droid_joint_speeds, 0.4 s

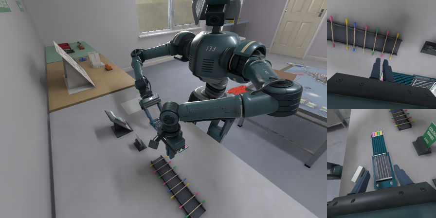R joints 77 41 -98 108 -80 38 -36, 408 -5 52, -1 70 -71, 100 2 0, 68. L joints 94 46 -106 92 -87 76 45, 501 242 66, 0 -1 -100, 0 -100 1, 9. Torso joints 444. Base. Camera 718 544 558, -44 -68 -58, -83 56 -4

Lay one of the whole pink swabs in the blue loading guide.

[-0.10, -0.14, -0.05, -0.11, -0.11, -0.10, 0.03, 0.38, 0.00, 0.00, 0.00, 0.00, 0.00, 0.00, 0.00, 0.91, 0.000, 0.000, 0.000, 0.000]
